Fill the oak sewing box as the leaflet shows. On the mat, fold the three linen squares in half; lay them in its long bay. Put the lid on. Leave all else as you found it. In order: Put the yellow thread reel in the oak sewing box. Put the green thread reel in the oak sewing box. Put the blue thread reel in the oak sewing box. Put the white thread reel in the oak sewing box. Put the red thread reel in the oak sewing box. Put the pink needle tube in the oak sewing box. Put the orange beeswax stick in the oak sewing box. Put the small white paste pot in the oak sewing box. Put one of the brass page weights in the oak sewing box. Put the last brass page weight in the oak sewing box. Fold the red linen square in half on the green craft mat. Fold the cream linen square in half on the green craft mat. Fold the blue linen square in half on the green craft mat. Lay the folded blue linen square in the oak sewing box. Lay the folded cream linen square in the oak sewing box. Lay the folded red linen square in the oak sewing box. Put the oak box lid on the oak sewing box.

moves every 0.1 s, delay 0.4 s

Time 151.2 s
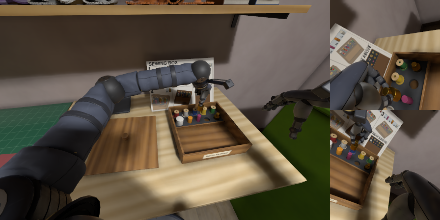C542 R590569315500600499500501600096t515488623i521606624m504606625r487607622l472604602e619506218 L551593368500600499444499417004t515466624i516439625m507455563r490457556l478458551e457555337 E520542

L500522500
L499517499
L499512499
L500509500
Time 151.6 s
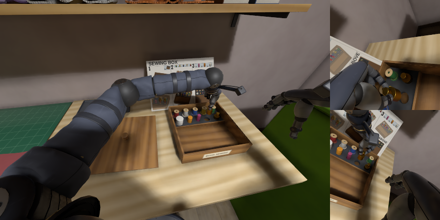C542 R590569316500600500500500600096t515488623i521606624m504606625r487607622l472604602e619506218 L559601367500600500442499418004t515466624i516439625m507455563r490457556l478458551e465558336 E520542

L500504500
hold
hold
hold
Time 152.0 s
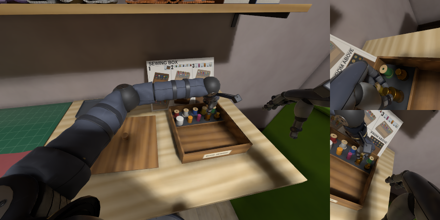C542 R590569316500600500500500600096t515488623i521606624m504606625r487607622l472604602e619506218 L559607367500600500442500418004t515466624i516439625m507455563r490457556l478458551e465561335 E520542

L500500499
hold
L500501499
L500502499
L500503499
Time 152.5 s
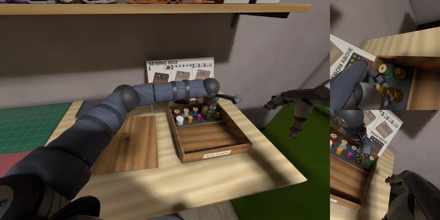C542 R590569316500600500500500600096t515488623i521606624m504606625r487607622l472604602e619506218 L559608367500600500442500418004t515466624i516439625m507455563r490457556l478458551e465562335 E520542

L499504500
L499504500
L500504500
L500504500
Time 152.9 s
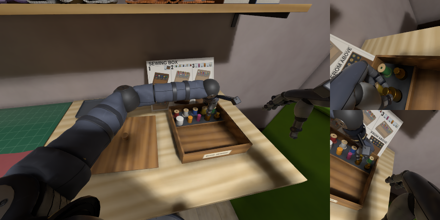C542 R590569315500600500500500600096t515488623i521606624m504606625r487607622l472604602e619506218 L559609367500600500442500418004t515466624i516439625m507455563r490457556l478458551e465563335 E520542

L500504499
L500503499
L500502500
hold
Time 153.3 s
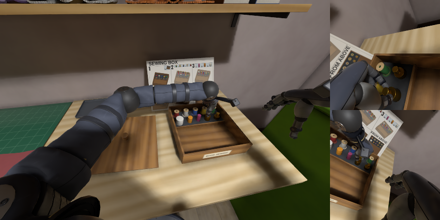C542 R590569315500600500500500600096t515488623i521606624m504606625r487607622l472604602e619506218 L559611367500600500442500418004t515466624i516439625m507455563r490457556l478458551e465564335 E520542

hold
hold
L499500499t501490497i501509497
Lt499500500i500501500
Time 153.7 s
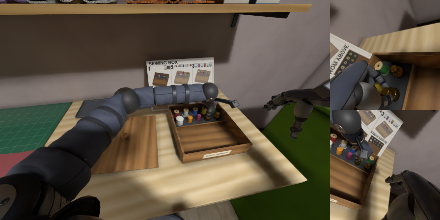C542 R590569315500600500500500600096t515488623i521606624m504606625r487607622l472604602e619506218 L559613367500600500442500418004t515466624i516439625m507455563r490457556l478458551e465565335 E520542

Lt500502500i500499500
L500499500t500503500i500498500
Lt500503500i500496500
Lt500506500i499494500m500500502r500501502l500501501
Lt500505500i499496500m500499504r500504504l501503503
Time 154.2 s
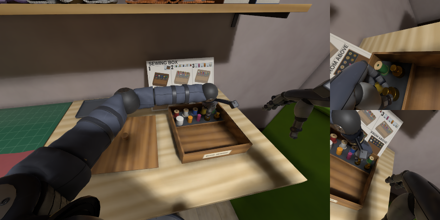C542 R590569315500600500500500600096t515488623i521606624m504606625r487607622l472604602e619506218 L559613367500600500442500418005t515467624i515438625m507455563r490457556l478458551e464565335 E520542

L500500500i500498500m500500505r500501505l501502505
Lm500501508r500501503
Lr500499505l500500502
Lm500501504l500500502
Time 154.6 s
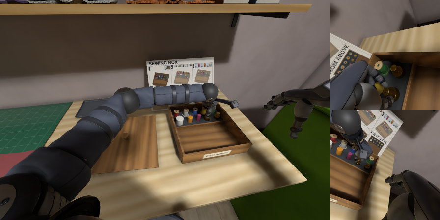C542 R590569316500600500500500600096t515488623i521606624m504606625r487607622l472604602e619506218 L559613367500600500442500418012t515471624i515434625m507455563r490457556l478459551e465565335 E520542

Lm500500502
Lr500500502l500500502
Lm500500502
Lr500501501l501500502
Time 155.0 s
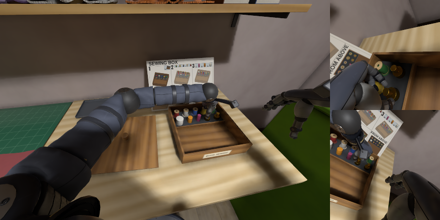C542 R590569316500600500500500600096t515488623i521606624m504606625r487607622l472604602e619506218 L559613367500600500442500418015t515474624i515432625m507456572r490459562l478461556e465565335 E520542

Rm500499500 Lr500501501
Ri498500500m500485500r500492501l500499501
Ri496500500m500453485r500462496l502480507
Ri495500500m501445465r502437471l505448498
Rm502458453r502447450l507438471
Ri498500500m502482464r502474451l505459452
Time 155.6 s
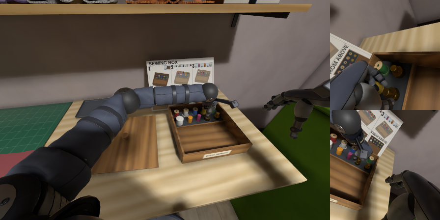C542 R590569316500600500500500600096t515488623i521606624m504606625r487607622l472604602e619506218 L559613367500600500442500418015t515474624i515432625m507456574r490459566l479461559e465565335 E520542

Rr501495473l502486462
Rl500500482
hold
R500501500t500508501i500492501r500501498 L500497500
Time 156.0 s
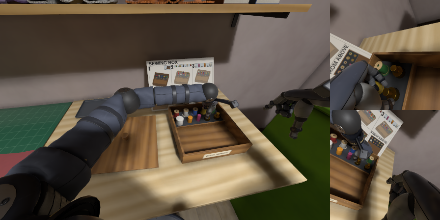C542 R590569315500600500500500600074t515488623i516605624m505549592r489544594l477552600e619506218 L559613367500600500442500418015t515474624i515432625m507456574r490460566l479461559e465565335 E520542

R500502499t500512501i500489501r500501499 L500492500
R501504498t500513501i500487501 L500485500
R501504497t500513500i500487500 L500481500e500487501
R501504497t500513500i500486500 L498476499
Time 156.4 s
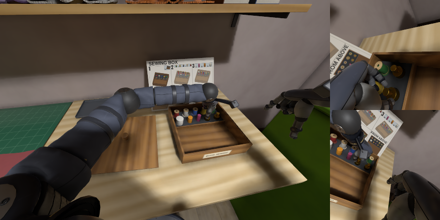C542 R590569316500600500500500600072t515488623i516605624m506543575r490539567l478538561e619506218 L559613367500600500442500418015t515474624i515432625m507456574r490460566l479461559e465565335 E520542

R500504498t500513500i500488500 L494471499
R500505498t500506500i500495500r500500499l501501499 L484472497t501501500i500499500
R501505497t501514499i501487499m500500497r500500497l501501498 L469479494500501500500
R501505497t500499500i500499500m500501500r500499500l501500500 L459487492t501502500i500498500
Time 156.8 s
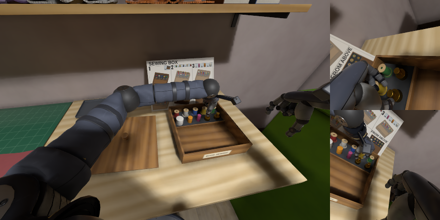C542 R590571315500600499500501600049t515502624i516590625m506543575r490540566l478539560e619506217 L559608367500600500442500418015t515474624i515432625m507456574r490460566l479461559e465562335 E520542

R501505497t500508499i500491499m500500499r500500499l500500499 L454491491500501500500t500502500e454495503
R501506497t499496500i499505500m500500501r500500501l500500501 L453493491500502500500t500503500i500497500
R502507496m500500501 L453494491
R502508496r500500501 L454493490499501501500t500502500i500497500
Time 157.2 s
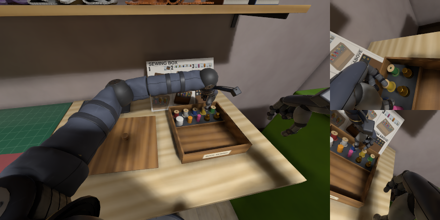C542 R591573314500600500500500600025t516518624i516574625m506543573r490540565l479539559e620507216 L550596365500600500442500419017t515475624i515431625m507456575r490460566l479461559e452557337 E520542

R501509496 L454493490499502501500
R502508496 L454494491t500502500i500498500
R502508496 L453494491499501500500t500502500e454496485
R501507496 L453494490499501500500t500503500i500498500
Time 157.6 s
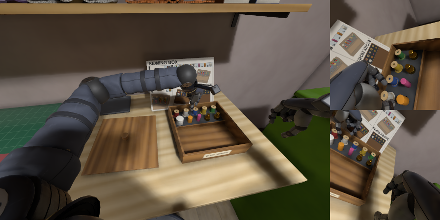C542 R591575312500600500500500600028t515517624i515576625m506543574r490540565l479539559e621508216 L533593362501600501440501420020t515478624i515429625m507456575r490460566l479461559e437556337 E520542

R501507496 L454493491500502500500
R502507496 L455493491t500503500i500498500
R502506497 L457493491499501501500
R501505497 L461495492499501501500t500502500i500498500
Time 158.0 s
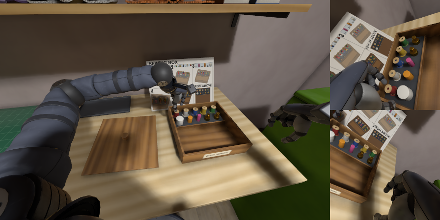C542 R592579311500600500500500600031t515515624i515578625m506544574r490540566l479539560e622510214 L510590357501600501439501421024t515480624i515426625m507456575r490460566l479461559e412555330 E520542

R501505497 L466495493
R501505498 L471496494500501500500t500501500i500498500
R501504498 L476496496500501500500t500501500
R501503498 L481497497t500501500
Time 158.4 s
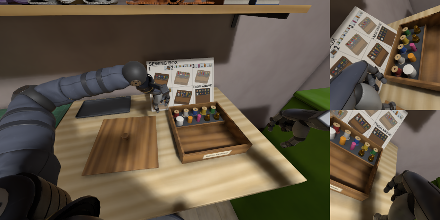C542 R593582309500600500500500600031t515515624i515578625m506544574r490540566l479539560e623512214 L491587354500600501437501422028t515483624i515424625m507456575r490460566l479461559e396555319 E520542

R501503499 L485498497499501500500
R501503499 L491499498
L496499499
hold
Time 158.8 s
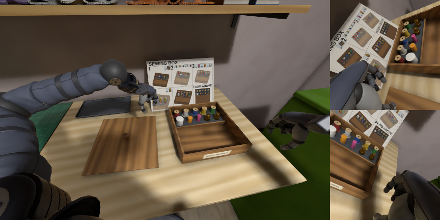C542 R593584308500600500500500600031t515515624i515578625m506544574r490540566l479539560e624512213 L481586352500600501436501423030t515484624i515422625m507456575r490460566l479461559e388555312 E520542

hold
hold
E495500
E478499
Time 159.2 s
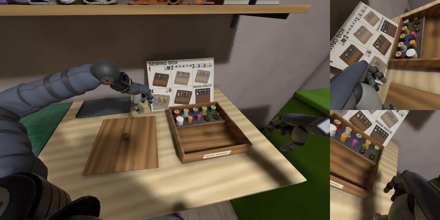C542 R593585308500600500500500600031t515515624i515578625m506544574r490540566l479539560e624513213 L476585351501600500435500424030t515484624i515422625m507456575r490460566l479461559e385555309 E520542

E453497
E423495
E395493
E370492
E350490
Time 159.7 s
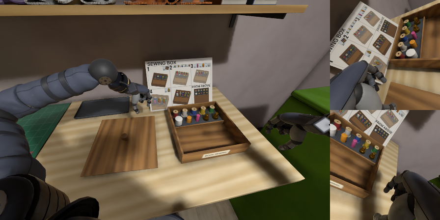C542 R592585310500600500498500600031t515515624i515578625m506544574r490540566l479539560e624513216 L473585350500600500437500422030t515484624i515422625m507456575r490460566l479461559e383555306 E519542

E337489
R500500500500500501500 E331489
E331489
E339489
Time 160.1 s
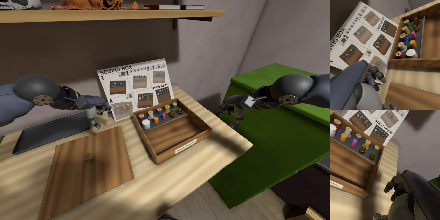C541 R554586340500600500460500591031t515515624i515578625m506544574r490540566l479539560e620513265 L429586331500600500472500404030t515484624i515422625m507456575r490460566l479461559e363555255 E496540

E354490
E375492
E401494
E431496
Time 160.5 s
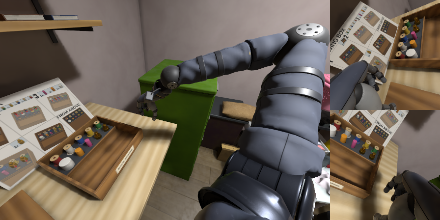C538 R469587349500600500410500543031t515515624i515578625m506544574r490540566l479539560e568515336 L380587261500600500542500409030t515484624i515422625m507456575r490460566l479461559e380556160 E455538

E461497
hold
hold
hold
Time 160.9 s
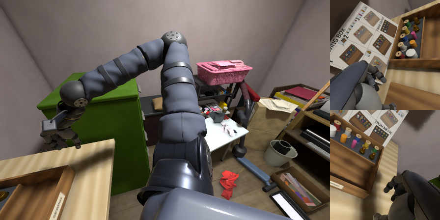C536 R409587313500600500401500487031t515515624i515578625m506544574r490540566l479539560e499516357 L383587191500600500585500447030t515484624i515422625m507456575r490460566l479461559e437557106 E422536

hold
hold
hold
E502500
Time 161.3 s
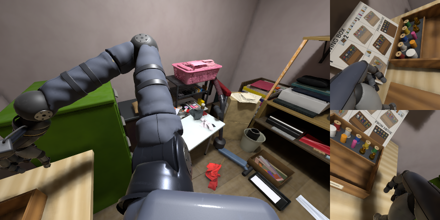C535 R399588300500600500404500473031t515515624i515578625m506544574r490540566l479539560e482516356 L389588176500600500591500458030t515484624i515422625m507456575r490460566l479461559e454557099 E414535

E511500
E528500
E550500
E574500
E596500
E617500
E635500
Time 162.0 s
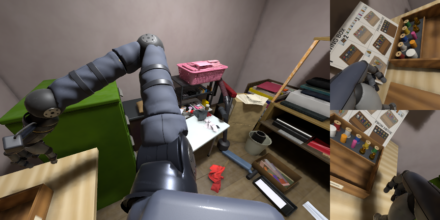C535 R406588310500600500402500483031t515515624i515578625m506544574r490540566l479539560e494516357 L384588186500600500587500450030t515484624i515422625m507456575r490460566l479461559e442557104 E420535

E651500
E665500
E675500
E682500
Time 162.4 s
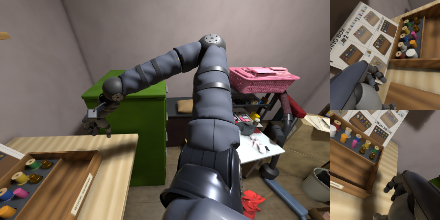C535 R443588339500600500402500521031t515515624i515578625m506544574r490540566l479539560e542516349 L377588233500600500561500421030t515484624i515422625m507456575r490460566l479461559e399557135 E442535

E686500
E686500
E683500
E676500
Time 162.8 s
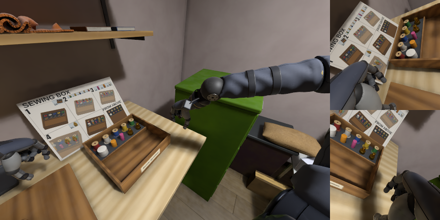C535 R539588345500600500448500585031t515515624i515578625m506544574r490540566l479539560e615516280 L417588320500600500485500401030t515484624i515422625m507456575r490460566l479461559e361557237 E488535

E666500
E653500
E637500
E619500
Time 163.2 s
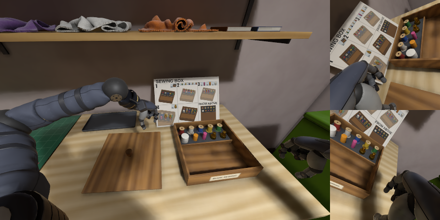C535 R604588292500600500515500599031t515515624i515578625m506544574r490540566l479539560e620516193 L494588352500600500425500434030t515484624i515422625m507456575r490460566l479461559e398557324 E528535

E598500
E576500
E552500
hold
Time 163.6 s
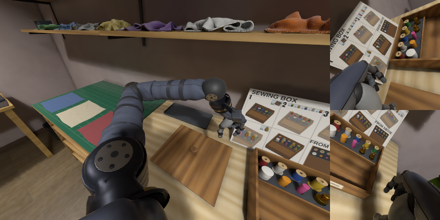C535 R620588215500600500572500569031t515515624i515578625m506544574r490540566l479539560e572516127 L570588329500600500400500494030t515484624i515422625m507456575r490460566l479461559e476557366 E566535

hold
hold
hold
hold
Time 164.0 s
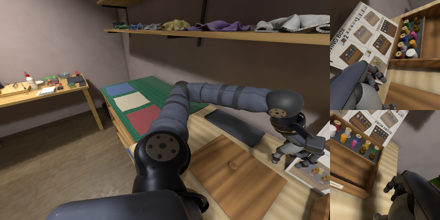C535 R609588177500600500591500543031t515515624i515578625m506544574r490540566l479539560e536516108 L597588301500600500403500526030t515484624i515422625m507456575r490460566l479461559e520557366 E584535

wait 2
B499500499
B497500494
B493500485
B487500475
R498499498 L499499498 B482501466
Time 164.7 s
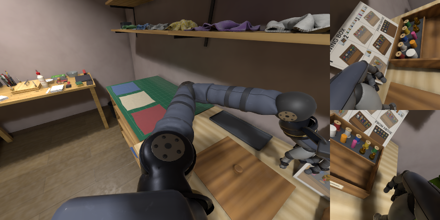C535 R607588174500600500592500540031t515515624i515578625m506544574r490540566l479539560e532516108 L599588299500600500404500528030t515484624i515422625m507456575r490460566l479461559e524557365 E586535

B478501457
B474501449
L500500500 B470502443
R499500500 B466502436
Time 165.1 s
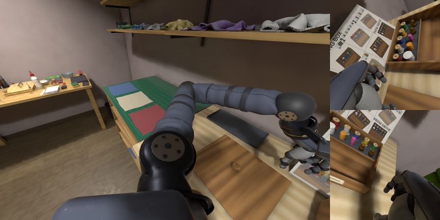C535 R607588174500600500592500540031t515515624i515578625m506544574r490540566l479539560e532516107 L599588299500600499404500528030t515484624i515422625m507456575r490460566l479461559e523557365 E586535

L499499499 B463502431
R498499499 L499499499 B461503427
B459503422
B458503421
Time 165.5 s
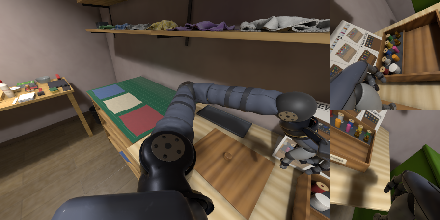C535 R607588174500600500592500540031t515515624i515578625m506544574r490540566l479539560e532516107 L599588298500600500404500528030t515484624i515422625m507456575r490460566l479461559e524557365 E586535

B457503419
B457503418
B457503419
B458503421
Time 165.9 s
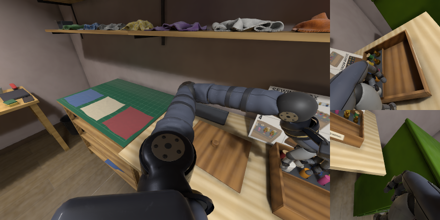C535 R607588174500600501592500540031t515515624i515578625m506544574r490540566l479539560e532516107 L599588298500600500404500528030t515484624i515422625m507456575r490460566l479461559e524557365 E586535

B460503423
B462503428
B465503434
B468502440
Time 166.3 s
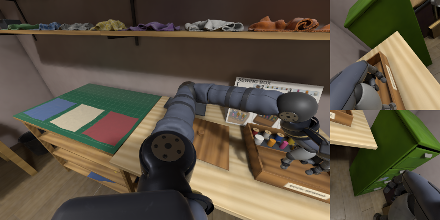C535 R607588174500600501592500540031t515515624i515578625m506544574r490540566l479539560e532516107 L600588298500600500404500528030t515484624i515422625m507456575r490460566l479461559e525557365 E586535

R501500501 B472502447
B475502454
B480501463
R501500501 L500500501 B485501473
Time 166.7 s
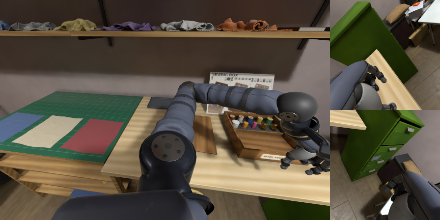C535 R607588174500600501592500540031t515515624i515578625m506544574r490540566l479539560e528516106 L600588298500600500404500528030t515484624i515422625m507456575r490460566l479461559e526557364 E586535

B490501480
L501501502500500500500 B494501488
R501501501 B497501495
B494501499
